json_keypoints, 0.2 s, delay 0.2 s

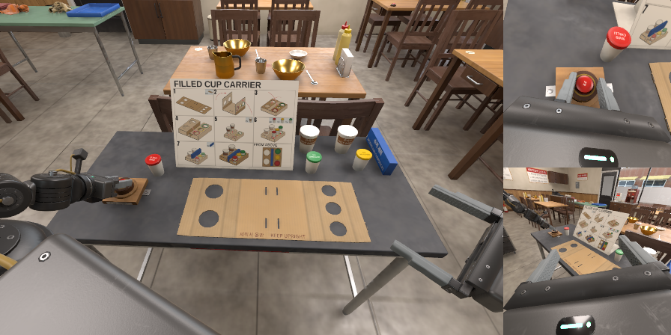R 412 -115 287, 35 93 -6, 91 -32 28, 110. L 357 612 56, 74 14 -66, 19 -98 0, 39. Base. Head 27 46. Camera 118 31 605, 62 32 -72, 45 -89 0
{"right": {"points": [370.0, -226.9, 295.0, 353.0, -94.0, 269.2, 470.8, -135.5, 305.4]}, "left": {"points": [268.8, 594.6, 135.3, 362.7, 582.7, 55.9, 351.8, 640.5, 56.1]}, "base": [0.0, 0.0, 0.000], "head": [0.472, 0.802]}

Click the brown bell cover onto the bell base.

{"right": {"points": [372.8, -222.6, 295.6, 355.8, -89.8, 269.2, 473.7, -131.2, 305.2]}, "left": {"points": [271.3, 598.2, 131.9, 361.7, 585.1, 48.8, 351.1, 643.0, 48.9]}, "base": [0.0, 0.1, 0.000]}
